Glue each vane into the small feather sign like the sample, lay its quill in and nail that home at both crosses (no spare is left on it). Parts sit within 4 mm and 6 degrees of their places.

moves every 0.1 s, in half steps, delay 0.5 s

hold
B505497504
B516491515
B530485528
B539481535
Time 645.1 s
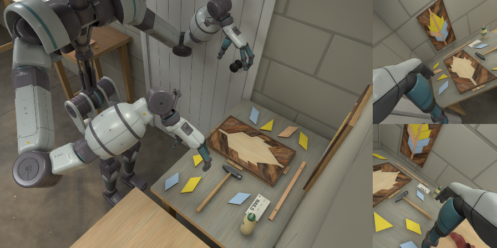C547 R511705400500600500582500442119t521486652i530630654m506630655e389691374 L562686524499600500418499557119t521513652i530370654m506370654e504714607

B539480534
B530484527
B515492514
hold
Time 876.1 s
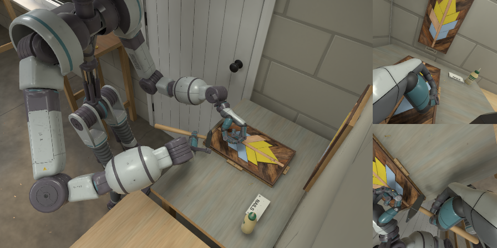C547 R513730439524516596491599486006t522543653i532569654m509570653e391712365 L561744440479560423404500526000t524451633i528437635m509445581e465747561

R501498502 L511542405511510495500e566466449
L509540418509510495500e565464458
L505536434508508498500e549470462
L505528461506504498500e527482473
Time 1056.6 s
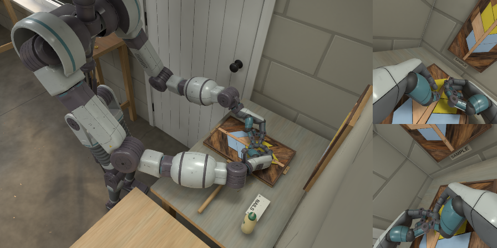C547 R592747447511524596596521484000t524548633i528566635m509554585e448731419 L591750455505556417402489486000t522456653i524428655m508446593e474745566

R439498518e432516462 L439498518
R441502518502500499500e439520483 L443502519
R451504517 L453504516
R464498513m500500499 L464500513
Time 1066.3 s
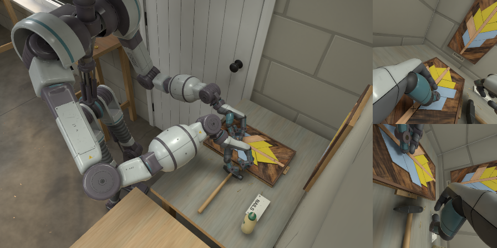C547 R564742410522578441595497531002t524542633i527574635m508554593e436698365 L569750462506555417401490486000t522456653i524428655m508446593e455749575

R466512527507462504500
R467514529507462504500
R469516528507462502500
R469516528507462502500
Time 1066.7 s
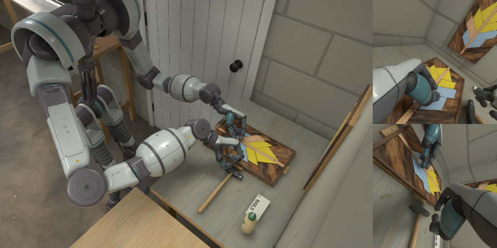C547 R557744417536580452583497556002t524542633i527574635m508554593e427693357 L569750462506555417401490486000t522456653i524428655m508446593e455749575

R467518529507462504500
R468518526507462504500
R471518528507462504500
R471518528507462504500
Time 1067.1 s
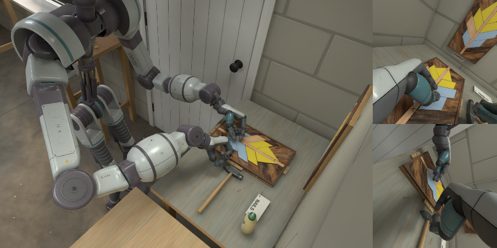C547 R550747424545582466564496577002t524542633i527574635m508554593e421687352 L569750462506555417401490486000t522456653i524428655m508446593e455749575

R470516526507464504500e533424486
R475516520505468503500
R483516513505474503500
R490522509
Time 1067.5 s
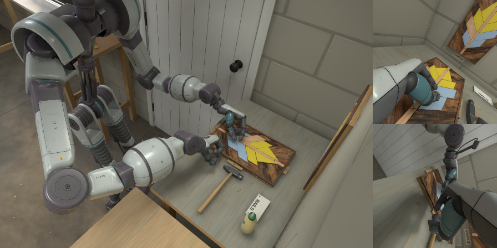C547 R543751431551584483541494591002t524542633i527574635m508554593e421677347 L569750462506555417401490486000t522456653i524428655m508446593e455749575

R495524506502494501500
hold
R501506502
R501500502
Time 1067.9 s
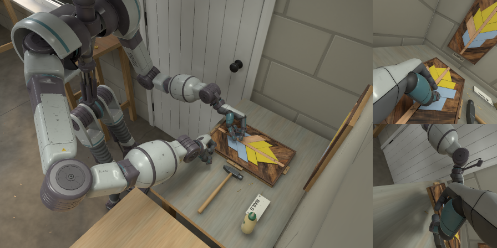C547 R538754436552585498518491598002t524542633i527574635m508554593e427665345 L569750462506556417401490486000t522456653i524428655m508446593e455749575

hold
hold
R496508501
R492514502
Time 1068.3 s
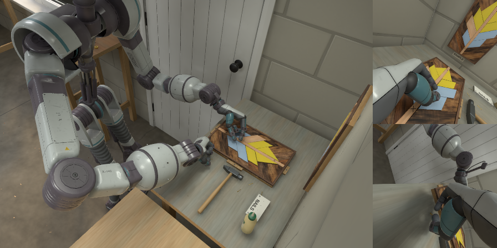C547 R537757437552585500516490598002t524542633i527574635m508554593e427666346 L569750462506556417401490486000t522456653i524428655m508446593e455749575

R492516502
R498512501e505498503
Re507496502
hold
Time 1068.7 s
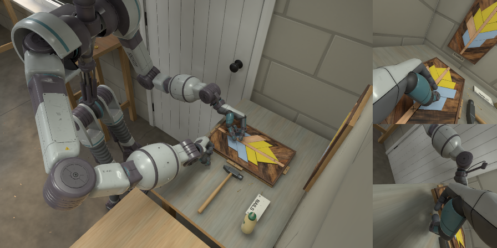C547 R537758437552586500516490598002t524542633i527574635m508554593e427666346 L569750462506556417401490486000t522456653i524428655m508446593e455749575

hold
Rt500500501
hold
Rt500500501
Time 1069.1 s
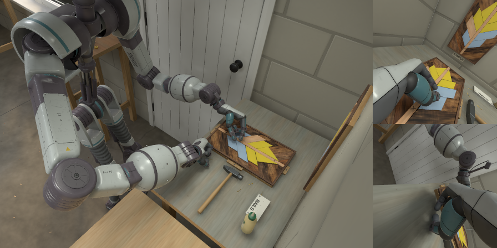C547 R536761437552586500516490598002t524542633i527574635m508554593e428667346 L569750462506555417401490486000t522456653i524428655m508446593e455749575

hold
R502502499
hold
hold
R500504500
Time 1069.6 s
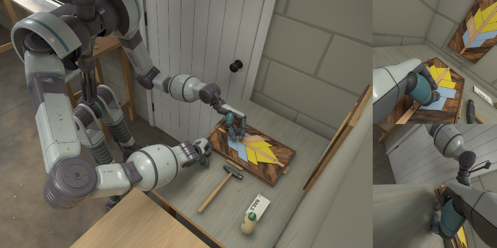C547 R536761437552586500516490598001t524543633i527574635m508554593e428667346 L569750462506556417401490486000t522456653i524428655m508446593e455749575

Rt500499501
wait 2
Rt500502501i500497501
Rt500504500i500496500
Ri501495500
Rt501504500i501495500
Rt500503500i500495500
Rt500503500i500495500
Rt500504500
Rt500501499i500499499
Rt501503498i501496498m500500496
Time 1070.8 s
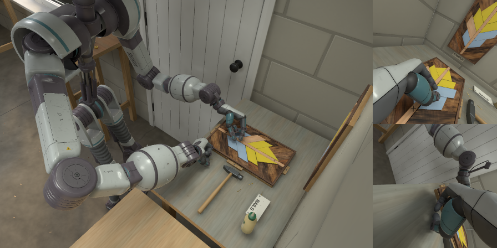C547 R536761437552586500516490598000t524546633i527571635m508554593e428667346 L569750462506556417401490486000t522456653i524428655m508446593e455749575

hold
Rt500501500i500498500m500500496
Rm500500496
Rt500501500m500500496
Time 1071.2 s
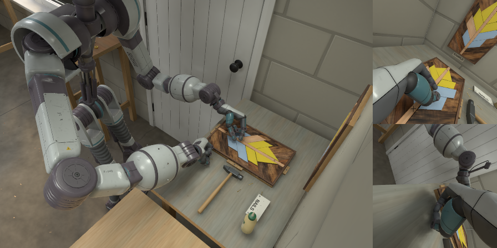C547 R536761438552586500516490598000t524550633i527567635m508554593e428667346 L569750462506556417401490486000t522456653i524428655m508446593e455749575

R501502498
R501498498m500500499
R501494498
R500490500
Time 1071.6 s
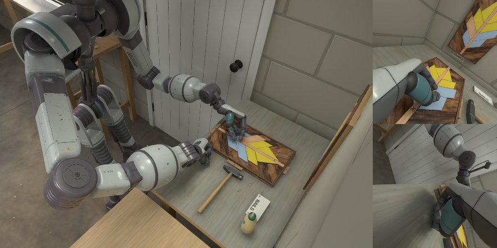C547 R536761437552586500516490598000t524550633i528567634m509554588e428667346 L569750462506556417401490486000t522456653i524428655m508446593e455749575

R501486502
R501482502
R500480500
R500482500
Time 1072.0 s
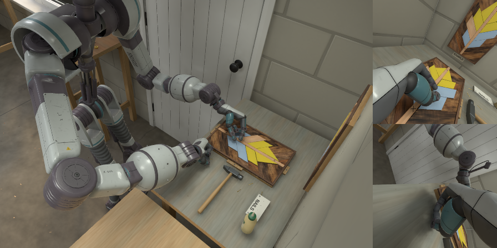C547 R536760437551586500516490598000t524550633i528567635m509554585e428666346 L569750462506556417401490486000t522456653i524428655m508446593e455749575

R500486500
hold
hold
hold
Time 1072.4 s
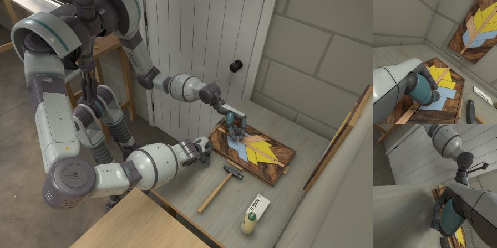C547 R536757437552586500516490598000t524550633i528567635m509554585e427665345 L569750462506555417401490486000t522456653i524428655m508446593e455749575

R500506500500502508500t500500499m500500501
R502510501500504515500t500497500i499503500m500500503
R505512503501504518500t500494500i499506500m500502504
R505514503502504520500t500494500i499507500m500502504
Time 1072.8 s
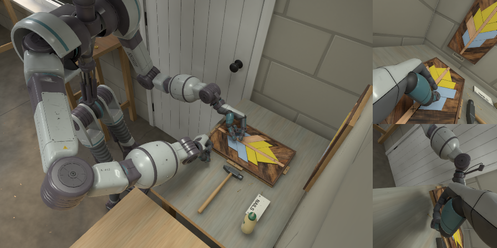C547 R536755437552586500516490598000t524550633i528567635m509554585e427664345 L569750462506556417401490486000t522456653i524428655m508446593e455749575

R502512501503502518500m500500503
R502510499502502514500m500500502
R498506501m500499502
R500502500
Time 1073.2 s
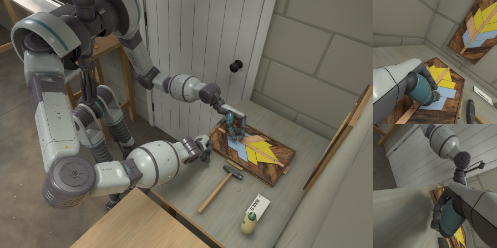C547 R536756437546589499518491598000t524548633i527568635m509554587e430664346 L569750462506556417401490486000t522456653i524428655m508446593e455749575

R500506500e506496500
R500512500m500499501
R500516500
R502512499m500500501
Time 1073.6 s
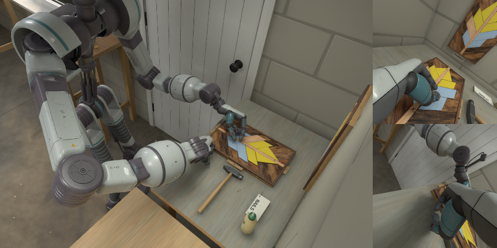C547 R536759438535594500521492597002t524543633i527574635m509555591e433664348 L569750462506556417401490486000t522456653i524428655m508446593e455749575

R500508500
hold
hold
R498504501501500502500t501499501i500501501
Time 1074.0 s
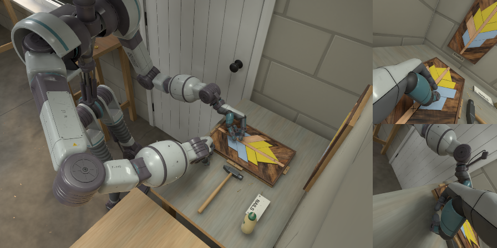C547 R536761438535594500521492597001t524542633i527574635m509554592e434665348 L569750462506556417401489486000t522456653i524428655m508446593e455750575

hold
hold
hold
R496504501
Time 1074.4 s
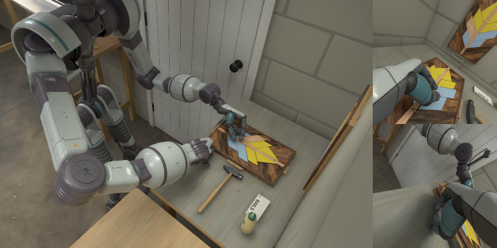C547 R536761438535594500521492597001t524543633i527574635m509554593e434665348 L569750462506556417401490486000t522456653i524428655m508446593e455750575

hold
Rt501499501
Ri499501501
hold
Rt501501501i500499501
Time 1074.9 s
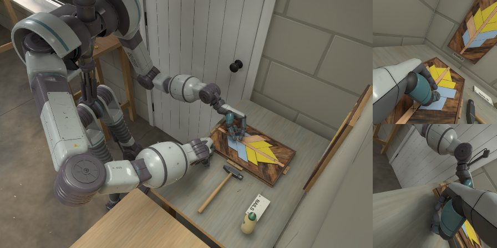C547 R536761438534594500521492597001t524542633i527574635m509554593e434665348 L569750462506556417401490486000t522456653i524428655m508446593e455750575

Rt500504501i500496501
Ri500495500
Rt500504500i501495500
Rt500504500i501495500
Ri500495500
Rt500504499i500496500
Rt500501499i500499500m500500499
Rt501503498i501497499m500500496
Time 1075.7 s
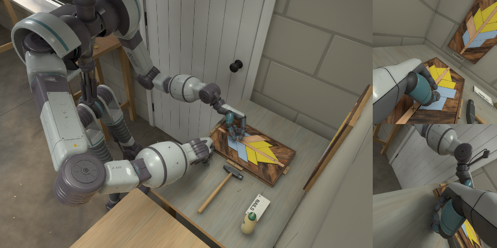C547 R536761438534594500521492597000t524546634i527571635m509554593e434665348 L569750462506556417401490486000t522456653i524428655m508446593e455750575

hold
Rm500500496
Ri500497499m500500496
Rm500500496
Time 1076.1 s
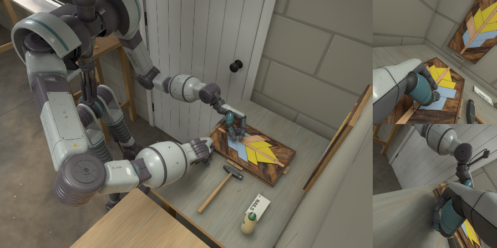C547 R536761438534594500521492597000t524549634i528567635m509554593e434665348 L569750462506556417401490486000t522456653i524428655m508446593e455750575

Rm500500496
R499504498m500500496
hold
Rm500501497
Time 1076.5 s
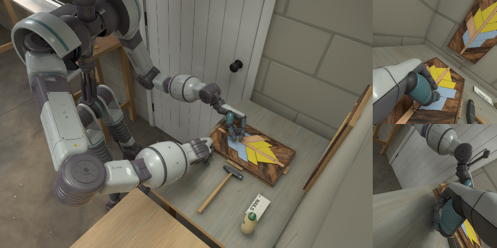C547 R536761438534594500521492597000t524549633i528567635m509555588e434665348 L569750462506555417401490486000t522456653i524428655m508446593e455750575

hold
R499500498
R499496498
R499492498i500498499
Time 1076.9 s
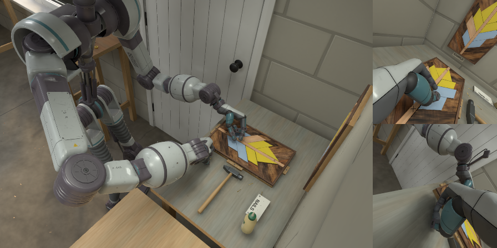C547 R536761438534594500521492597000t524549633i528567635m509555583e434665348 L569750462506556417401490486000t522456653i524428655m508446593e455750575

R500486500t500502499m500499501
R500484500m500499502
R500484500t500503499i500498499m500500501
R500490500
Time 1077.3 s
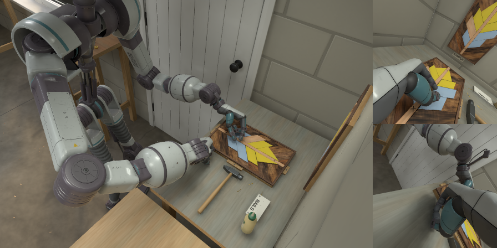C547 R536761438534594500521492597000t524549633i528566635m509556581e434665348 L569750462506556417401490486000t522456653i524428655m508446593e455750575

Rm500500499
Rm500500499
Rt500501499i500499500
Rm500500501
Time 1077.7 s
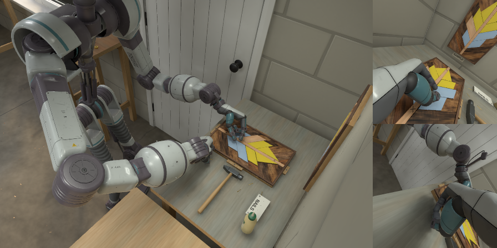C547 R536758438534594500521492597000t524550633i528566635m509555582e433664348 L569750462506555417401490486000t522456653i524428655m508446593e455750575

R500502500502504506500t500499500i500501500m500500503
R502506501503508510500t500496500i499505500
R506508500504510513500t500493500i499507500m500499508
R506508498505512517500i499506500m500501506
R504506499505510515500m500502505e517492508
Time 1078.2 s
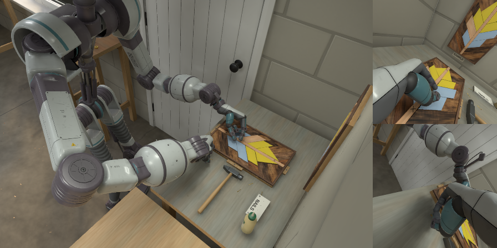C547 R536757438534594500521492597000t524550633i528566635m509555581e433663347 L569750462506556417401490486000t522456653i524428655m508446593e455750575

R502504501503508512500m500500503
Rm500499503
R498504501
R499508498
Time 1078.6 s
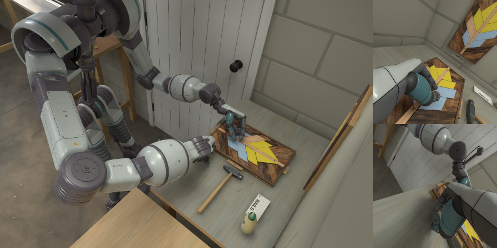C547 R536759437525597501529492595000t524543633i527573635m509554589e436664349 L569750462506556417401490486000t522456653i524428655m508446593e455750575

R502510499
R500514500
R500512500
R500508500
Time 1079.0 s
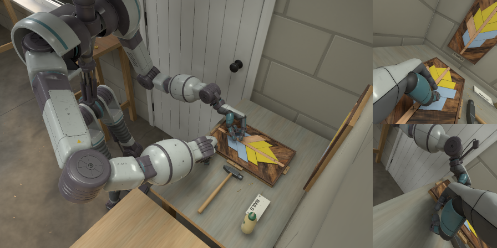C547 R536759438520598501533492594002t524542633i527574635m509555592e437662350 L569751462505556417401489486000t522456653i524428655m508446593e455749575

hold
hold
Rt501501501i500499501
Rt500504501i500496501
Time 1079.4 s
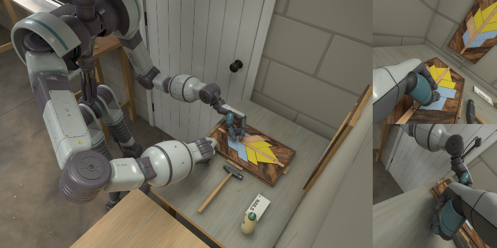C547 R536762438520598502533492594002t524542633i527574635m509555592e437664350 L569750462506556417401490486000t522456653i524428655m508446593e455749575

hold
Rt500504500i500495500
Rt500504500i500495500
Rt500504500i500495500
Rt500504500
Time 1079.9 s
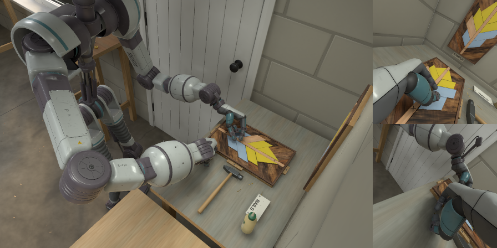C547 R536762438520598502533492594001t524543633i527574635m509555592e438664350 L569750462506556417401490486000t522456653i524428655m508446593e455749575

Rt500500499i500499500
Rt501503498i501497499m500500498
Rm500499496
hold
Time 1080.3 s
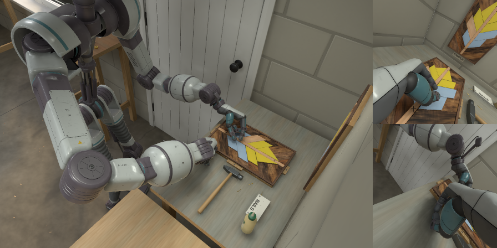C547 R537762438520598502533492594000t524548633i527568635m509555592e438664350 L569750462506556417401490486000t522456653i524428655m508446593e455749575

Ri500497499m500500496
Rm500500496
Rm500500496
Rm500500496
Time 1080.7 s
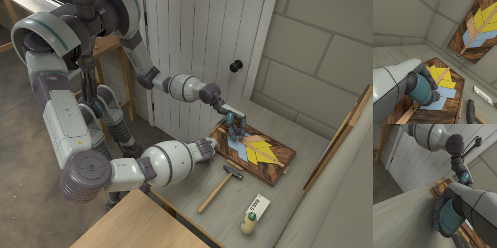C547 R537762438520598502533492594000t524549633i528567635m509555591e438664350 L569750462506556417401490486000t522456653i524428655m508446593e455749575

Rm500500496
Rm500501497
hold
R499500498
